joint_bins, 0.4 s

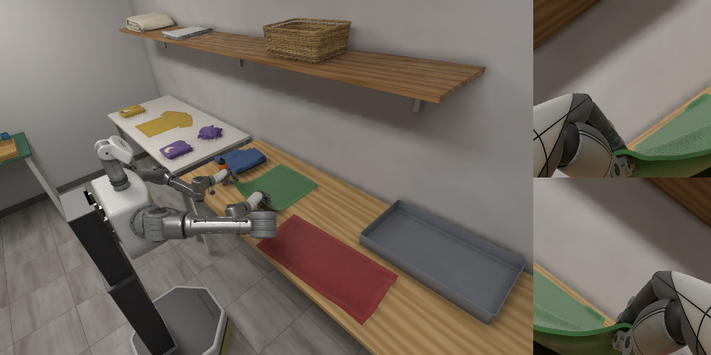R joints 72 54 -111 120 -23 -79 125, 645 -131 111, 65 7 -75, 75 8 66, 0, tips 18 49 133, 21 61 136, 5 56 135, -11 52 132. L joints 34 46 -65 120 -29 -73 89, 635 144 110, 66 -2 -75, -75 2 -66, 0, tips 18 -45 132, 18 -59 135, 5 -57 135, -11 -52 132. Torso joints 692. Base. Camera -20 -1131 1131, 46 67 -58, 78 -62 -9

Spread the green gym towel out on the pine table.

109 123 121 134 112 112 129 0 128 128 128 128 128 128 128 128 128 128 128 128 109 126 116 132 105 123 136 0 128 128 128 128 128 128 128 128 128 128 128 128 128 128 128 128
